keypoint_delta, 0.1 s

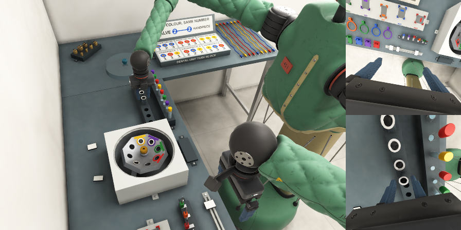R -131 848 931, 0 100 0, 95 0 32, 39. L 159 597 295, 0 100 0, -31 0 95, 110. Base. Camera 947, 1 73 69, 100 -2 0

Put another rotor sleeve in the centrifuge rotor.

R501505500499501499499501499 L501500500500500500500500500
